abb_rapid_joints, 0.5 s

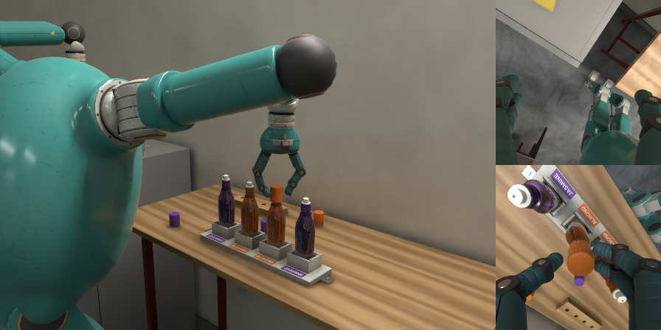R joints 104 103 -83 132 102 -78 -90, 358 -315 175, -2 3 -100, -78 62 3, 34, tips 0 -26 145, 12 25 146, -12 25 147. L joints 95 137 -61 131 -59 91 -39, 258 430 296, -1 0 -100, 49 -87 0, 126, tips 0 75 145, 12 -74 147, -12 -74 147. Torso joints 424. Base. Camera -402 -961 501, 69 67 -26, 70 -72 0
T_ROB_R: MoveAbsJ [103.8,102.6,-82.8,132.4,102.1,-77.5,-89.6], vmax, fine, tool0;
T_ROB_R: g_MoveTo 34.0;
T_ROB_R: Set_thumb [0.0,-26.2,145.4];
T_ROB_R: Set_index [11.5,24.9,146.3];
T_ROB_R: Set_middle [-11.5,25.0,146.8];
T_ROB_L: MoveAbsJ [95.0,136.7,-60.9,131.3,-58.7,91.4,-38.7], vmax, fine, tool0;
T_ROB_L: g_MoveTo 126.1;
T_ROB_L: Set_thumb [0.0,75.1,145.4];
T_ROB_L: Set_index [11.5,-74.0,146.6];
T_ROB_L: Set_middle [-11.5,-74.0,146.6];
Set_torso [424.5];
Set_base [0.0,0.0,0.0];

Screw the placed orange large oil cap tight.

T_ROB_R: MoveAbsJ [100.4,100.3,-78.2,132.3,101.3,-80.6,-149.6], vmax, fine, tool0;
T_ROB_R: g_MoveTo 26.6;
T_ROB_R: Set_thumb [0.0,-21.7,145.4];
T_ROB_R: Set_index [11.5,21.4,146.3];
T_ROB_R: Set_middle [-11.5,20.0,146.8];
Set_base [-0.1,-0.1,0.0];
